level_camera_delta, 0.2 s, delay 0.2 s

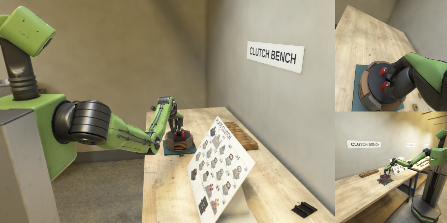R 17 532 1244, 1 100 1, 51 -2 86, 22, tips 15 29 124, 25 65 125, 7 67 125, -10 43 55. Base. Camera 646, -2 32 95, 100 5 0

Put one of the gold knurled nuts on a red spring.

R500487499499500501501t500499500i499501500m499499500r500497510 B500500500
